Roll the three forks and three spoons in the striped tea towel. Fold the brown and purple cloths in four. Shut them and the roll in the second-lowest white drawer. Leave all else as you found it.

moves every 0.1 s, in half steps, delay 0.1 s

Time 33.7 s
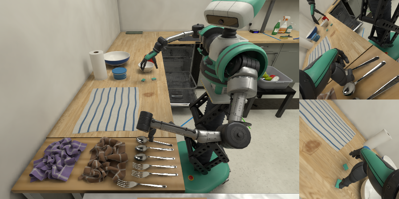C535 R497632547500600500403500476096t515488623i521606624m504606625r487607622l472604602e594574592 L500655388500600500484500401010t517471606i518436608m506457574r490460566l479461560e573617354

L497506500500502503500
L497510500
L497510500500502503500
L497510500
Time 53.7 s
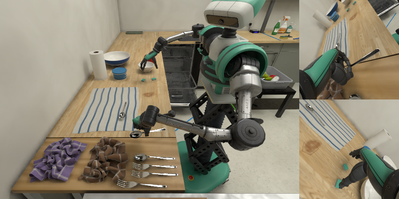C535 R496632547500600500403500476096t515488623i521606624m504606625r487607622l472604602e594574592 L489651391494600497535500406000t518463606i520449608m507456564r490458557l478459552e578608346

L467494557501468501500
L464494560500468500500
L464496560500468500500
L464496560501468501500
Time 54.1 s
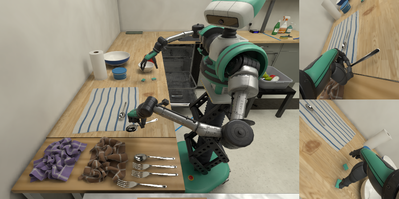C535 R497632547500600500403500476096t515488623i521606624m504606625r487607622l472604602e594574592 L482650403495600496556500417000t518463606i520449607m507456564r490458557l478459552e572612350

L464496560500468503500
L466496558499468501500
L467498557500468500500
L468500552500468500500
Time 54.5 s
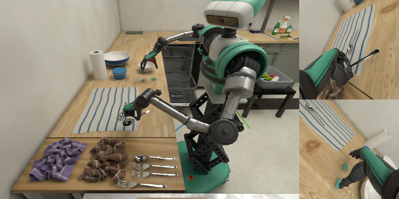C535 R497632547500600500403500476096t515488623i521606624m504606625r487607622l472604602e594574592 L475649416496600495573500432000t518463606i520449608m507456564r490458557l478459552e565617358

L468502549499468501500
L468502549499468501500
L470504551500468500500
L471508549500468500500
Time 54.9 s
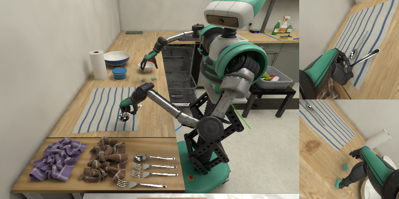C535 R497632547500600500403500476096t515488623i521606624m504606625r487607622l472604602e594574592 L468650426497600494587500451000t518463606i520449608m507456564r490458557l478459552e557621367

L471512547499468501500
L471514547500468503500
L471514547499468501500
L469516548499468501500
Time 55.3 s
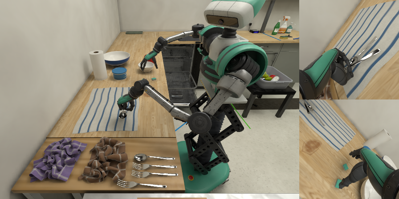C535 R496632547500600500403500476096t515488623i521606624m504606625r487607622l472604602e594574592 L462653436498600494596500472000t518463606i520449608m507456564r490458557l478459552e551624379

L471518547499468501500
L472518545500470500500
L477516536500474500500
L484512526499482501500t500496497i500502499
